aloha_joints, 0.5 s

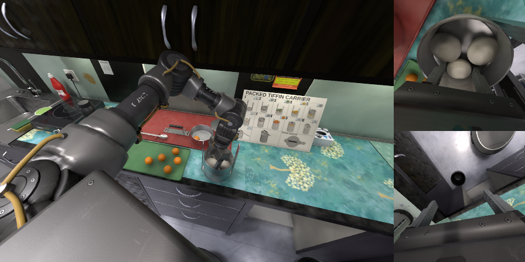R joints -4 132 -6 119 -58 31 128, 355 -524 327, 0 0 -100, 0 100 0, 110. L joints 98 16 -123 97 -68 13 -50, 483 189 84, -17 13 -98, -63 -78 0, 63. Torso joints 798. Base. Head 33 44. Camera 119 44 658, 61 39 -69, 54 -84 0
[1.719, 0.274, -2.142, 1.693, -1.189, 0.221, -0.873, 0.57, -0.078, 2.310, -0.099, 2.084, -1.005, 0.537, 2.235, 1.00, 0.798, 0.000, 0.000, 0.000, 0.570, 0.768]

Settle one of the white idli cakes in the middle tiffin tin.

[1.710, 0.274, -2.145, 1.691, -1.184, 0.211, -0.874, 0.43, -0.078, 2.310, -0.099, 2.083, -1.005, 0.537, 2.235, 1.00, 0.798, 0.000, 0.000, 0.000, 0.570, 0.768]
